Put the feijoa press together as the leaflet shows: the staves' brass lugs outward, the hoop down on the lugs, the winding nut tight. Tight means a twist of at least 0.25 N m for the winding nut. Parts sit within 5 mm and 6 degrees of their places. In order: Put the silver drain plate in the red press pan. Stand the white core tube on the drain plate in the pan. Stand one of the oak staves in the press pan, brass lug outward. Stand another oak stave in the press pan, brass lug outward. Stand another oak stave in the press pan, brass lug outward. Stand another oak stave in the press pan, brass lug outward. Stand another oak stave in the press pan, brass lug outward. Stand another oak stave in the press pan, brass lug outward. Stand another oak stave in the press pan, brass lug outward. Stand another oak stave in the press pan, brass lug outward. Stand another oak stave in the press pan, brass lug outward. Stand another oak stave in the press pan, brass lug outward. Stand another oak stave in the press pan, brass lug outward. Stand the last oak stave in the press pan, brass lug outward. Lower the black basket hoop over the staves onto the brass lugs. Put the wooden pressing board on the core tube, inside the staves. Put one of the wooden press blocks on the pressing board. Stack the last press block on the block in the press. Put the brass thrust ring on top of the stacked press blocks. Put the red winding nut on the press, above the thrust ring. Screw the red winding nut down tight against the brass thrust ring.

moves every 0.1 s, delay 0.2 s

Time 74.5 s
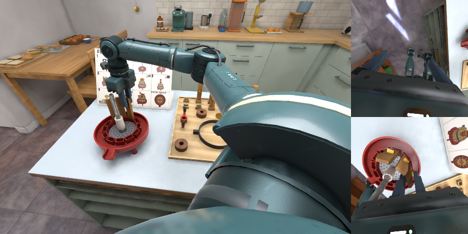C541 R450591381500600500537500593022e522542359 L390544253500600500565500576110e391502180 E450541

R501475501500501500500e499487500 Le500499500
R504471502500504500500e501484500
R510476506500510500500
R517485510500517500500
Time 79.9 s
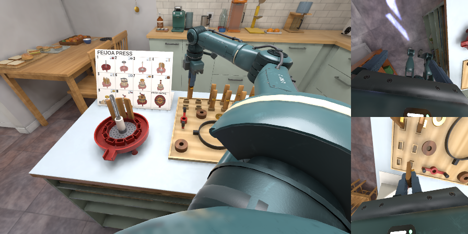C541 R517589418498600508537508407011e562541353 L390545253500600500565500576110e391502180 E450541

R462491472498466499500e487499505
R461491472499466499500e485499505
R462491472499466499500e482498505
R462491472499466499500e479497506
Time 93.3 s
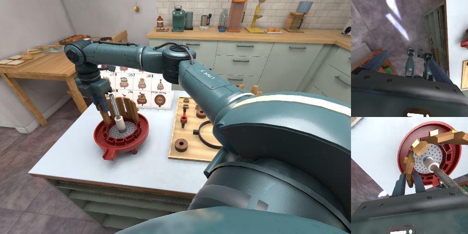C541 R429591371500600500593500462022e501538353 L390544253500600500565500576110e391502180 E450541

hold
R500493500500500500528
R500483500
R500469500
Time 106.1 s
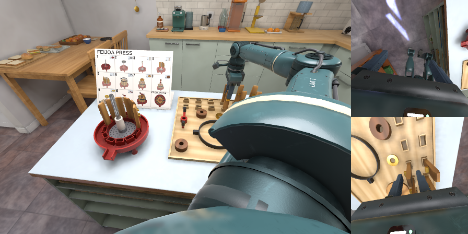C541 R566603414501600500511500599035e582539341 L390544253500600500565500576110e391503180 E450541

R501499500500500500471
hold
hold
hold
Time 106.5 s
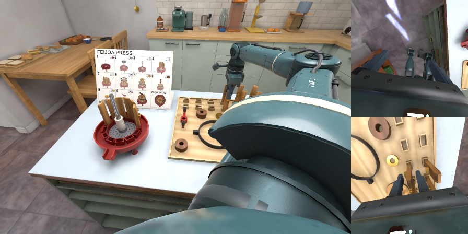C541 R566603414501600500511500599028e582539341 L390544253500600500565500576110e391503180 E450541

hold
hold
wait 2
R500493500
R500484500
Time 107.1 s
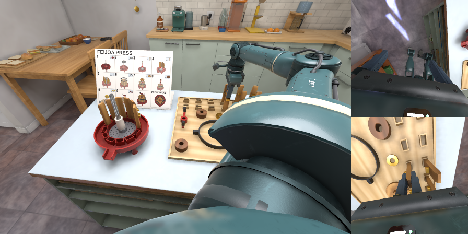C541 R566603414501600500511500599011e582539341 L390544253500600500565500576110e391503180 E450541

R500474500
R499466500500501500500
R492466497500503500500
R482471493500505500500
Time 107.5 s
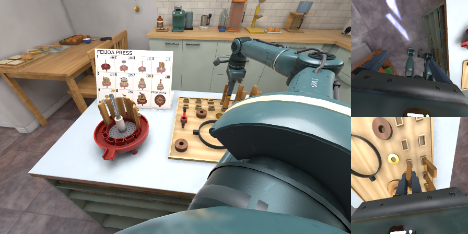C541 R566597414501600500511500599011e582539341 L390544253500600500565500576110e391503180 E450541

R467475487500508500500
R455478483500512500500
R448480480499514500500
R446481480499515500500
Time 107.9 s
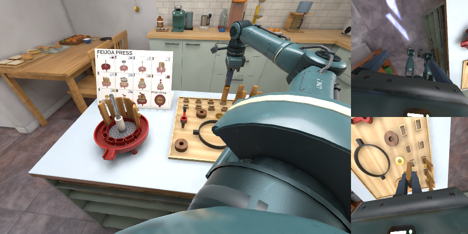C541 R558583411501600501519499598011e582538341 L390544253500600500565500576110e391503180 E450541

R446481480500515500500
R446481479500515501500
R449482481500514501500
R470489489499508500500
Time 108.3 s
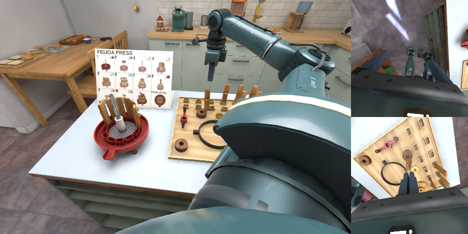C541 R535575403502600500540499592002e578538345 L390544253500600500565500576110e391503180 E450541

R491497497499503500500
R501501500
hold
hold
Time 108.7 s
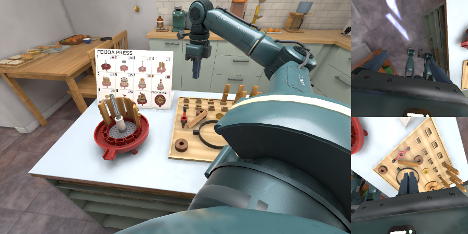C541 R521569397502600500552499586002e572538349 L390544253500600500565500576110e391503180 E450541

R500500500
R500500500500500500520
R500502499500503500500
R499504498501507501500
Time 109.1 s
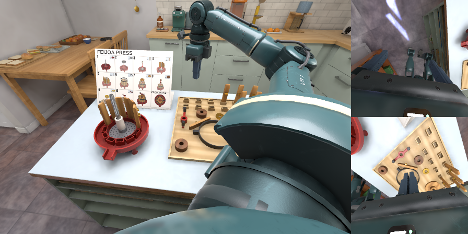C541 R521570397501600500552499585002e572538348 L390544253500600500565500576110e391503180 E450541

R499509496502514503500
R498514494503522504500
R498518493504528504500
R498520492505531504500
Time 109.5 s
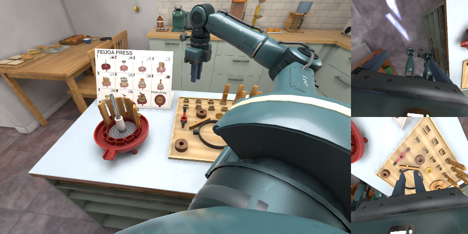C541 R520573396499600502565499576022e574538347 L390544253500600500565500576110e391503180 E450541

R498521492506533504500
R498521492506534504500
R499521492507534503500
R500521492507533502500
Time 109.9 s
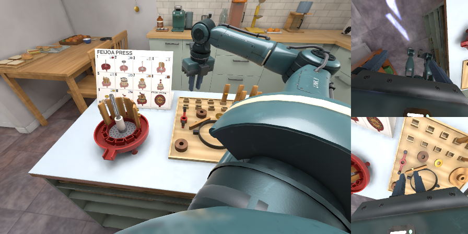C541 R519582393496599512593499537022e580538343 L390544253500600500565500576110e391503180 E450541

R500521492507533501500
R501521491507534500500
R500521491507534499500
R501521491506534498500
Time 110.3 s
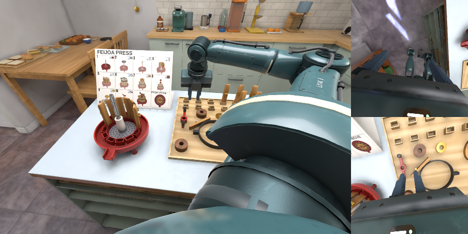C541 R519591389504597523599499487022e583538340 L390544253500600500565500576110e391503180 E450541

R502521491506534497500
R502521490506533496500
R501521490505530496500
R501520491504527496500
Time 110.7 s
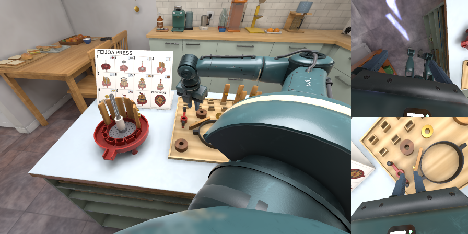C541 R520600385521594527580500440022e579539343 L390544253500600500565500576110e391503180 E450541

R501523493503521496500
R501526495502514497500
R500523497501508499500
R500516499e496500503
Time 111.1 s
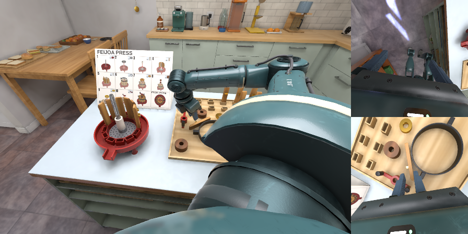C541 R520610381536591522553499415022e572544348 L390544253500600500565500576110e391503180 E450541

R500508500
R499502500
hold
hold
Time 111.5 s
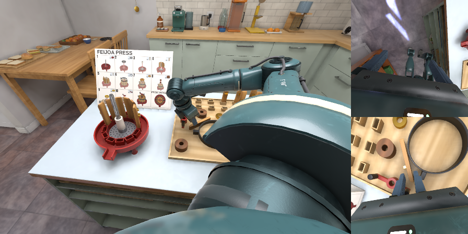C541 R520616381537591521549500413022e569545350 L390544253500600500565500576110e391503180 E450541

R501505500
R502510501499499501500
R502515501
R501517500
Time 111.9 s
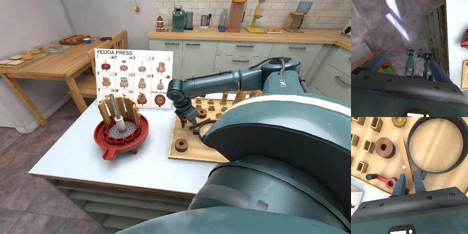C541 R521618381537591521549500413022e569545350 L390544253500600500565500576110e391503180 E450541

R500515500
R500510500
hold
R500501500
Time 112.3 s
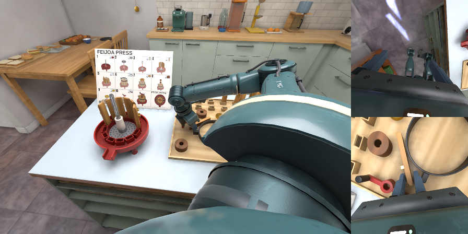C541 R521624381536591520550500413022e568546350 L390544253500600500565500576110e391503180 E450541

hold
hold
R500501500500500500484
R500501501500499500500
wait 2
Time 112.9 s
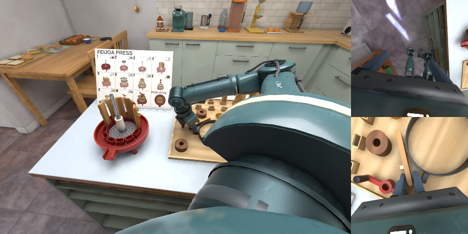C541 R521625381536591521550500413015e568547350 L390544253500600500565500576110e391503180 E450541

hold
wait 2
R500494500
R501484500499499501500
R502470502498496502500
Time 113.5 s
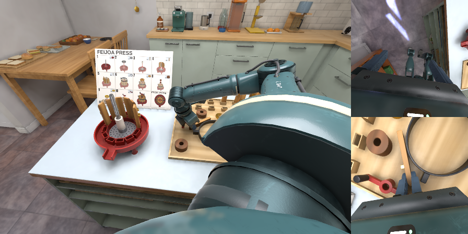C541 R521625381536591521551500414011e568547350 L390544253500600500565500576110e391503180 E450541

R503461504497492504500
R506462507495486507500
R509468510492479510500
R511475511489474511500
